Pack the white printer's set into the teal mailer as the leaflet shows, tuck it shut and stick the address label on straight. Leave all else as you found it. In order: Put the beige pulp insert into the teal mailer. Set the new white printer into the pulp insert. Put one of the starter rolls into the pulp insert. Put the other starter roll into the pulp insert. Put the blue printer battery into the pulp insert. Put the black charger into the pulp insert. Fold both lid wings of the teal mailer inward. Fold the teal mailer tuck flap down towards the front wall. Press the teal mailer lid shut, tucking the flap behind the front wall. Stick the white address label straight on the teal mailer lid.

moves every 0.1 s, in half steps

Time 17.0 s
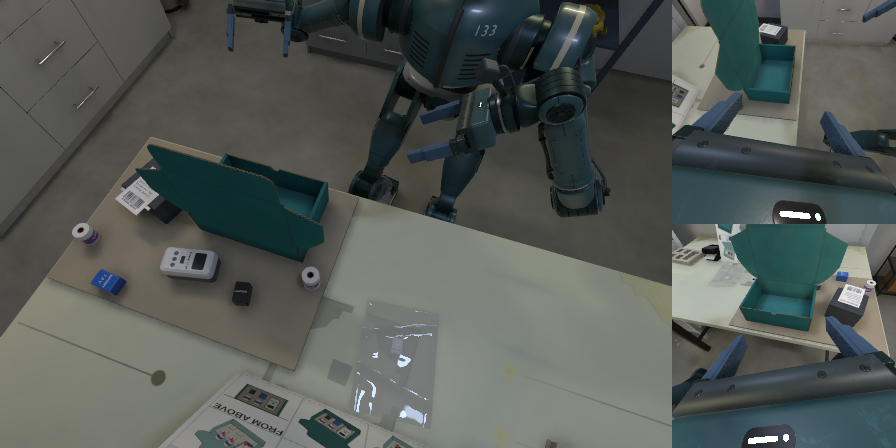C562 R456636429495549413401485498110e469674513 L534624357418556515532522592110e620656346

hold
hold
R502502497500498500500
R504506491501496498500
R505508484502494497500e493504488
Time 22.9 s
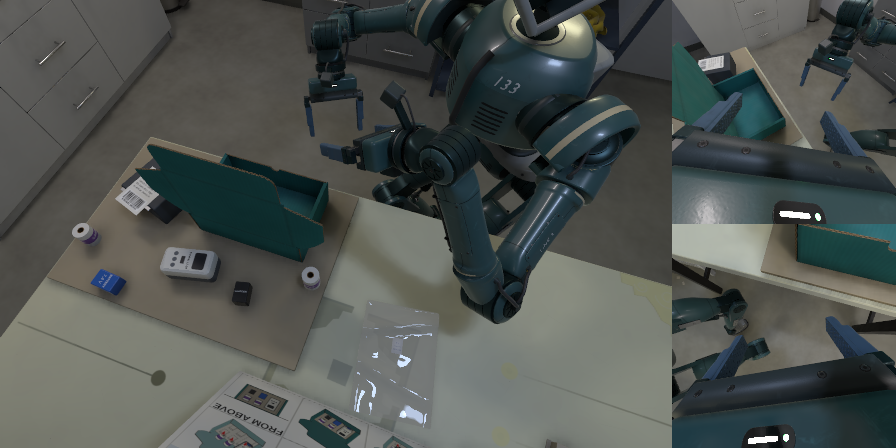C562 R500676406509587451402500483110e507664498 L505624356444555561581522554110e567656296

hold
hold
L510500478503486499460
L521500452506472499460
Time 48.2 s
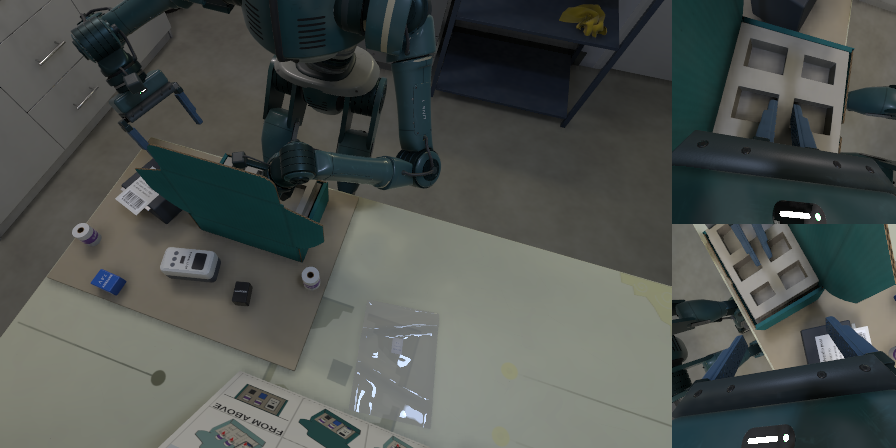C562 R415651381540587470441500419110e356640452 L451676359444581519532500595020e544666372

L503548499502500504500e512518526
L503554499502500504500
L500552500
L501542498501500503500
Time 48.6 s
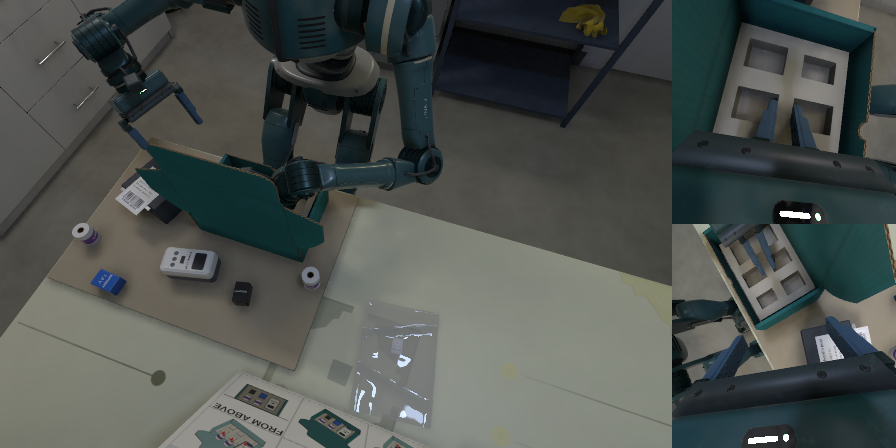C562 R415651381540587471441500419110e356640452 L451686358442579520532500595020e547669377

L501528498
L502518501500500500516
hold
hold
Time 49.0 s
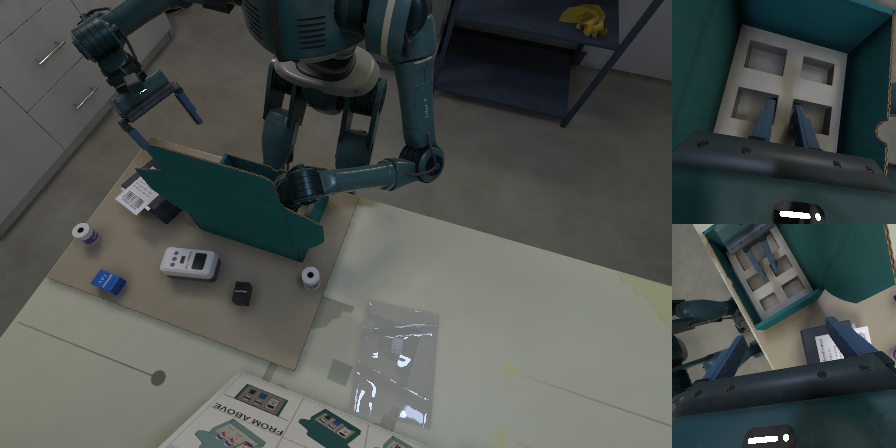C562 R415651381540587470441500419110e356640452 L452692359442579520533500595030e548670379

hold
hold
hold
R476500508500496500474 L501474498
R449500517500492500500 L501446498
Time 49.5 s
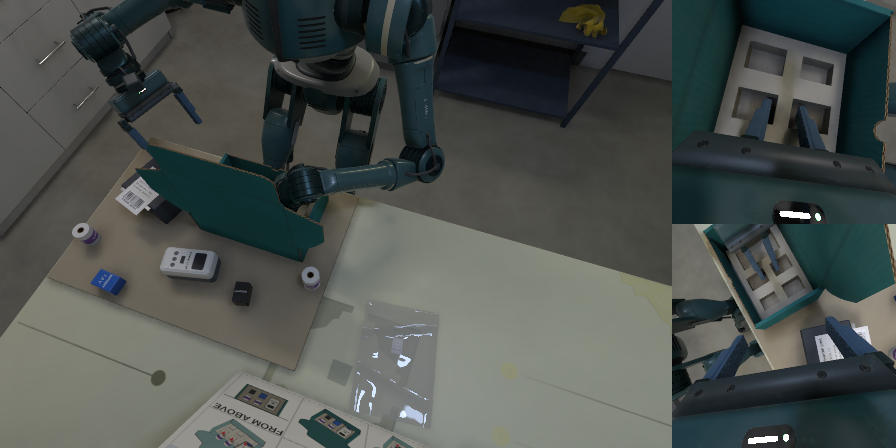C562 R414651381541587471442500419105e356639454 L452690358442579520533500595036e548670378

R429500518500490500500 L501420498
R421498511500488500500 L506410499500500500490e483480470
R430498483500486500500 L523418491501496498500e496480473
R445500453500486500500 L543434485499494497500e517478478
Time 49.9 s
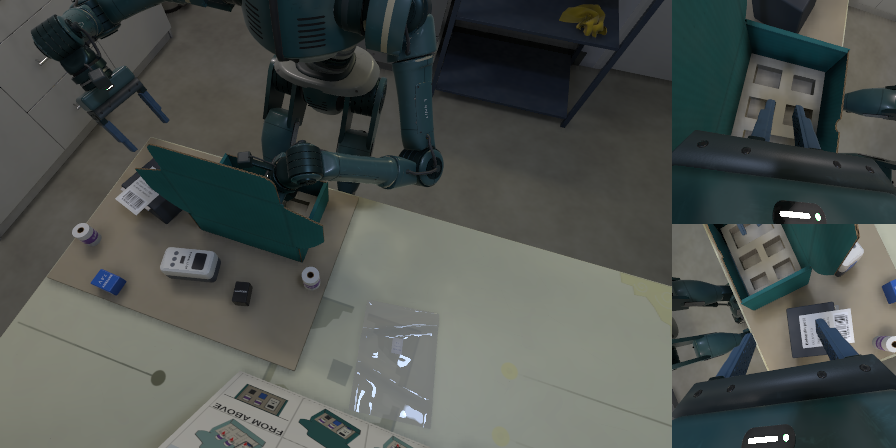C562 R398651382544586475449500414084e354635462 L454672358442579519531500595026e546665372

R459502426500486500500 L567454474499490494500e543480489
R466502412499486502500 L583470468499486494500
R468502406501486503500 L592478464500486496500
R469500404502486501500 L595480464502486494500
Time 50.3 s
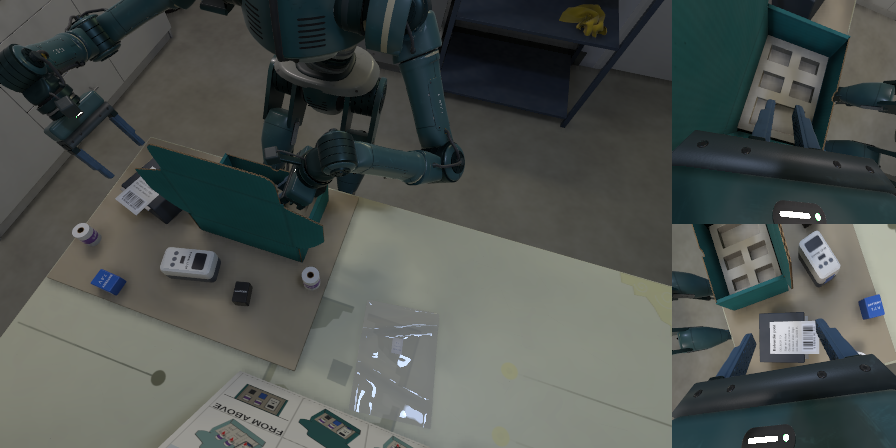C562 R390651364546586480459500409084e357637443 L471664351443581513522500597026e558661371

R471500405500486500500 L597480465500484493500
R474504407499488502500 L597480465500484493500e566474519
R486508415499488502500 L595480464499486494500e562474521
R502514423499486502500 L596480462499486494500e561470523
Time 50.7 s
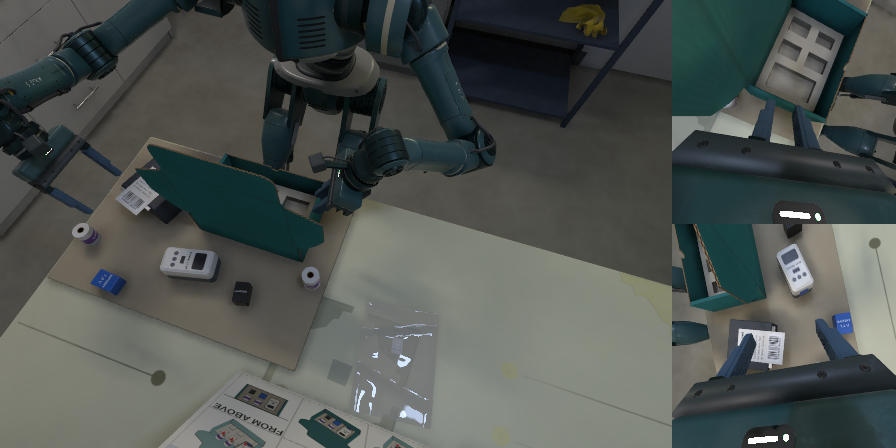C562 R385652345548586485469501405084e364632423 L492659343445584506511499599026e573654375

R520520432499486502500 L598480463500484493500e563462524
R538528441499488502500 L594482465500484493500e572442525
R556536453499488502500 L579484470499488494500e561446523
R572540463499486502500 L562486478499490494500
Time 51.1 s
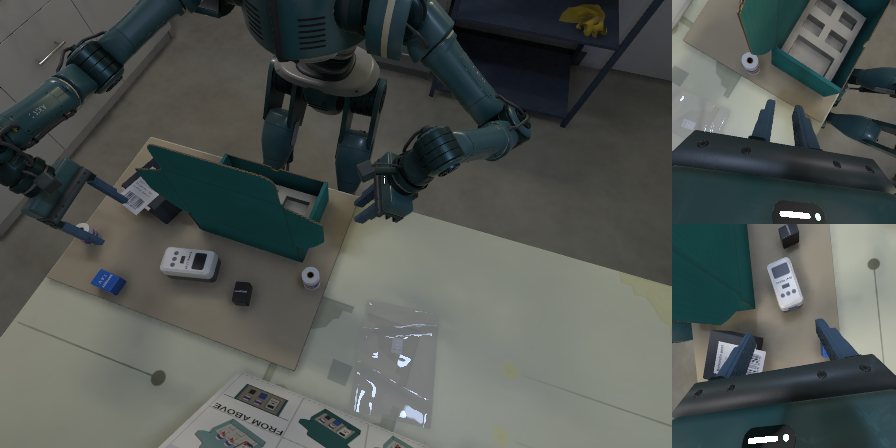C562 R392657332549586490480501402084e373630410 L511655336449586500500500600026e587644380

R580544468499486502500 L534492488
R582546472499488502500
R572540477500490500500 L501502498
R557530482500492500500
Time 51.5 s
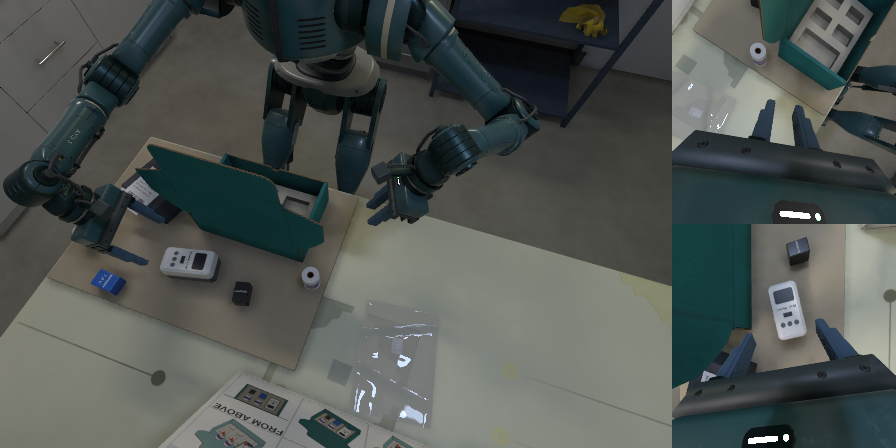C562 R409667326550587495489500401084e382633403 L516654334450587499497500600026e590642381

R530516491 L500500500
R509506497498498499500
hold
R500500500500500500500
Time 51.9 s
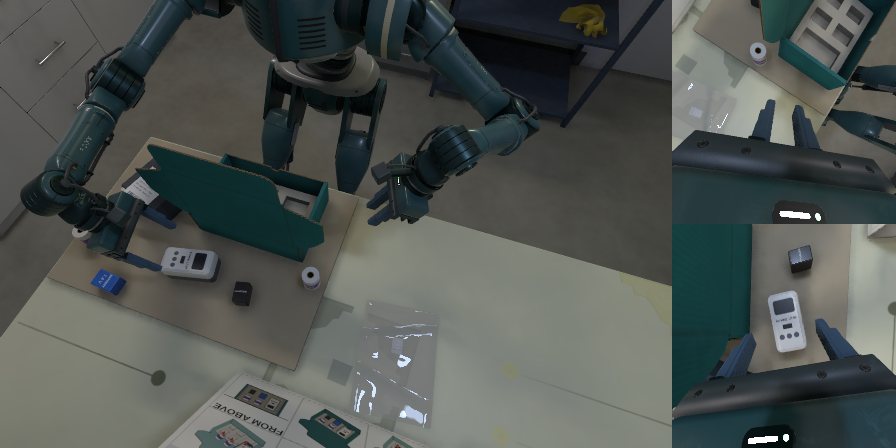C562 R413669325550586496491500400084e384633402 L516654334450587499497500600026e590642381

R500502500
R500520500
R501542498
R504562498
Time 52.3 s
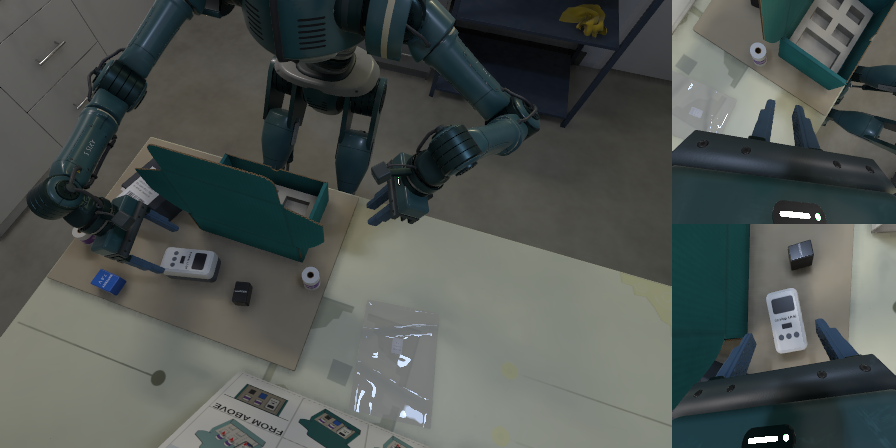C562 R413673325550587496491500400084e385635402 L516654334450587499497500600026e590642381

R507570497
R510566499
R513552499
R511538498
